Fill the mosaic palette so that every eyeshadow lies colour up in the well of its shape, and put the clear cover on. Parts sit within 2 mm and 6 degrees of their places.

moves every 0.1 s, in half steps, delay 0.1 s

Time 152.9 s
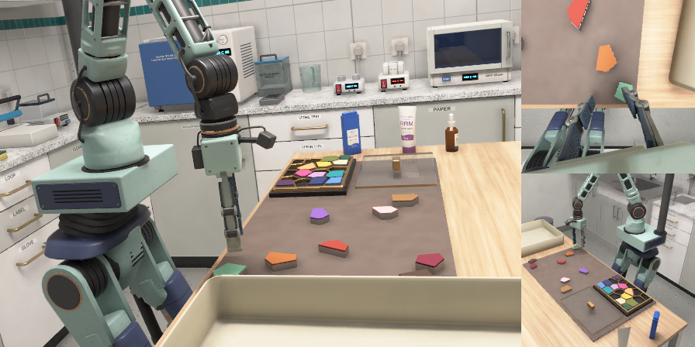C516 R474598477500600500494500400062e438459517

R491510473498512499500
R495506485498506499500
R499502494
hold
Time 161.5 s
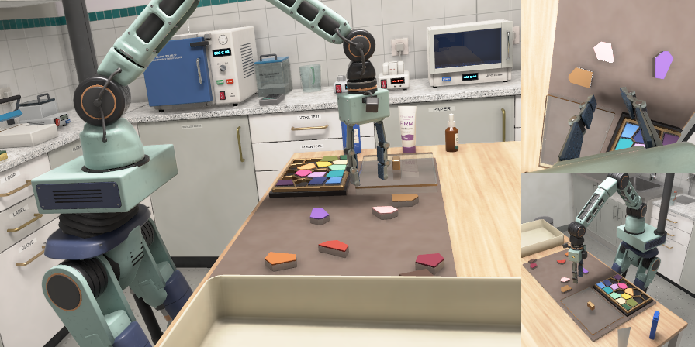C516 R549597539500600501405500468056e476478550

R516512409499494502500
R512514430498496499500
R508512453
R505508473498498499500
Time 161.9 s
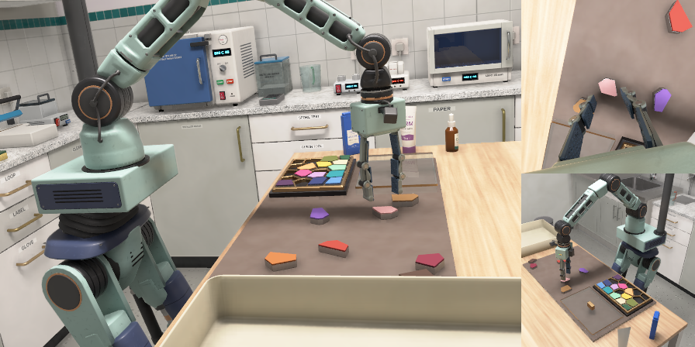C516 R551599523500600500406500465056e479482542

R503506488
R500504496
hold
hold
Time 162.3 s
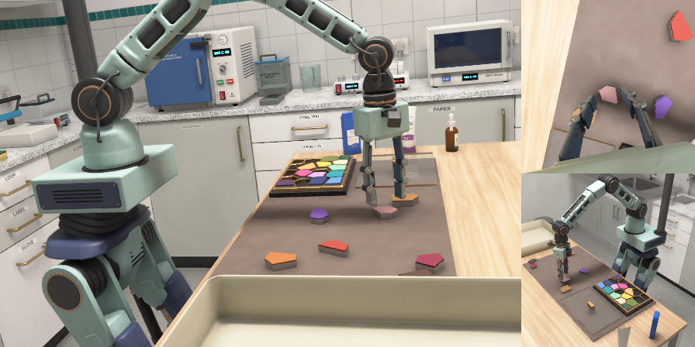C516 R551600521500600500406500465056e480483541

hold
R500512500
R500522500500498500500
R502526501
R500522500
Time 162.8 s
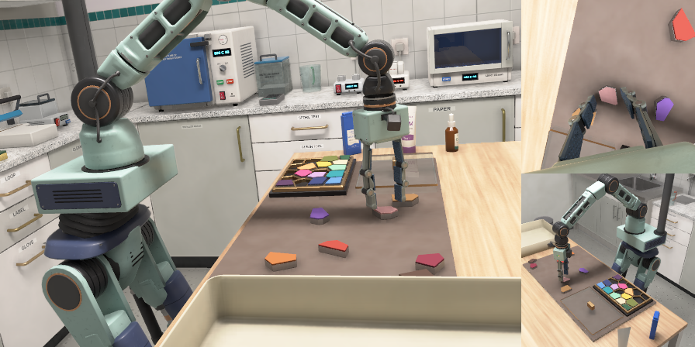C516 R551603521500600500407500464056e481485541

R500514500
R500508500500500500479
hold
R500500500
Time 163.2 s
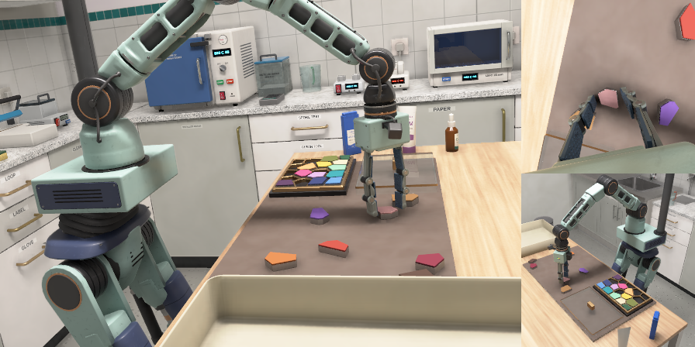C516 R552606521500600500407500464052e482486541

hold
hold
hold
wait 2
R500480500
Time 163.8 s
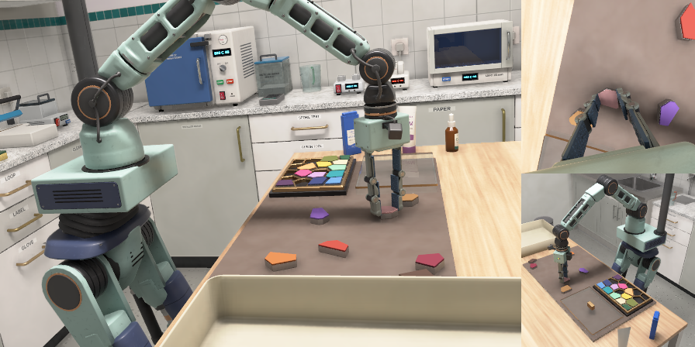C516 R551606521500600500407500464038e482486541

R499462502500498500500
R496454510500490500500
R494458522500478500500
R488468539500458500500
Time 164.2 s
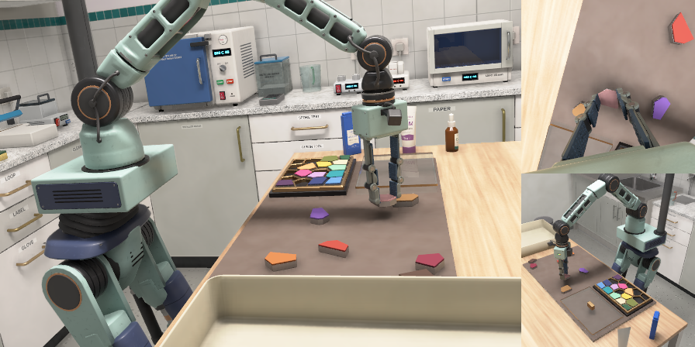C516 R551597523500600500410500456038e478481541

R483478555500440500500
R479488569499426502500
R476494577499418502500
R474498580502414501500
